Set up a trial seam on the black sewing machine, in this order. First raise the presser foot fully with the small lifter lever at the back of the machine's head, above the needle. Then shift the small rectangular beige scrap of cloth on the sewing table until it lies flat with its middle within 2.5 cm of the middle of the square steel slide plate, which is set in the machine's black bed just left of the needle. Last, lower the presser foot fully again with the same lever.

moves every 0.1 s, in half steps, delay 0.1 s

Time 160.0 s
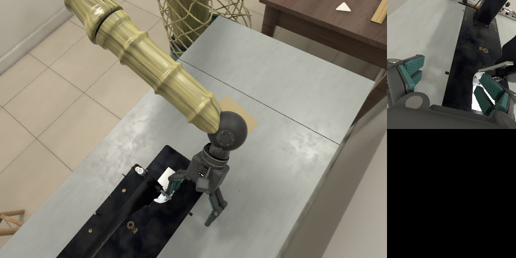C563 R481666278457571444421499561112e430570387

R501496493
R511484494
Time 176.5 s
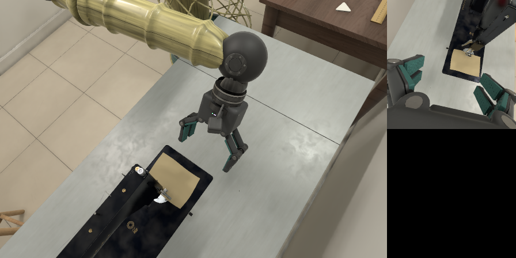C563 R495635305467585458421500561112e414575394

hold
hold
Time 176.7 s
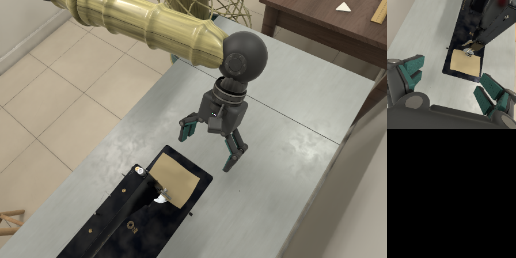C563 R495635305467585458421500561112e414575394

hold
hold
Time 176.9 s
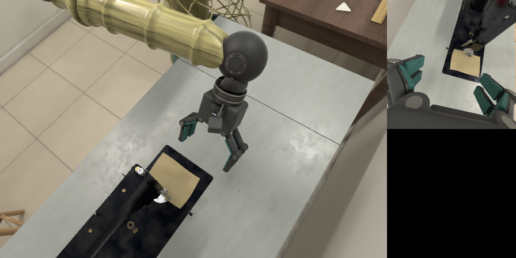C563 R495635305467585458421500561112e414575394

hold
hold
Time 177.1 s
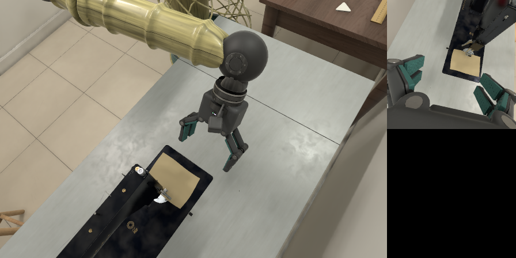C563 R495635305467585458421500561112e414575394

done
